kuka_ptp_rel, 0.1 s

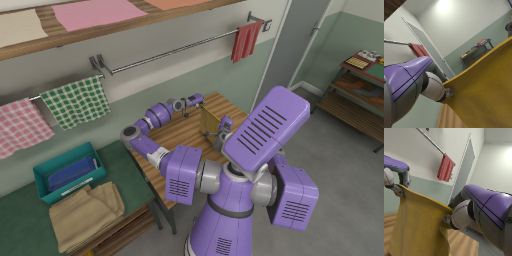R joints 85 7 -78 124 -15 -115 91, 479 76 259, 62 16 -77, 77 -29 57, 0, tips 17 48 121, 22 57 126, 4 54 124, -12 49 122. L joints 93 68 -68 101 106 -23 -25, 598 206 261, 43 -37 -82, -62 54 -57, 0, tips 15 -42 124, 22 -51 126, 3 -49 126, -13 -47 122. Torso joints 437. Base. Camera -274 98 1052, 65 13 -75, 22 -98 2

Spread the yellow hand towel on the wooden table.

R: PTP_REL {A1 -1.74, A2 -0.70, A3 -0.55, A4 -0.67, A5 -1.66, A6 0.34, A7 0.22}
L: PTP_REL {A1 -1.91, A2 0.80, A3 0.35, A4 0.47, A5 1.66, A6 1.02, A7 -2.36}
SET_torso({t1 1.1})
